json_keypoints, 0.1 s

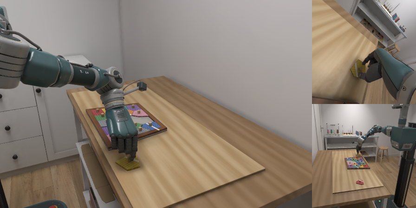R 376 -454 44, 0 1 -100, 1 -100 -1, 15, tips 15 26 124, 15 67 126, 7 44 74, -10 40 66, -21 39 59. Base. Camera 169 -1063 460, 41 83 -38, 90 -44 -1
{"arm": {"points": [375.8, -454.7, 164.0, 375.9, -436.4, 44.1, 376.2, -471.1, 43.8], "thumb": [15.2, 25.9, 124.4], "index": [15.5, 67.1, 125.7], "middle": [6.7, 43.9, 74.2], "ring": [-9.8, 40.4, 65.7], "little": [-21.0, 39.0, 59.3]}, "base": [0.0, 0.0, 0.000]}

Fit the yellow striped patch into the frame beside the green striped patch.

{"arm": {"points": [374.7, -455.6, 154.2, 374.8, -440.6, 34.3, 375.0, -468.9, 34.1], "thumb": [15.2, 29.9, 124.4], "index": [15.5, 61.1, 125.7], "middle": [6.6, 44.0, 74.3], "ring": [-9.8, 40.5, 65.3], "little": [-20.7, 39.0, 59.3]}}
